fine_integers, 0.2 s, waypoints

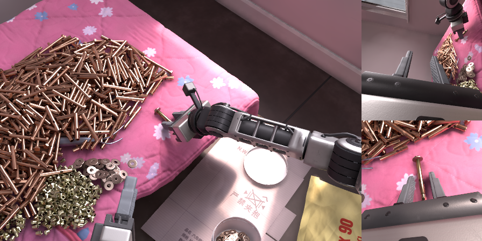R 676 -272 16, 70 2 -71, 3 -100 0, 32. L 521 -1 238, 58 -82 0, 3 2 -100, 40. Camera 238 197 972, 37 -42 -83, -72 -69 3
67587,-27170,1583,-28934,-499,-11943,3162,52105,-117,23824,-5499,18647,-18501,3994

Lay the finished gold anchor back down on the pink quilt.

67586,-27093,1701,-28931,-508,-11951,3162,52098,-113,23834,-5507,18644,-18507,3994
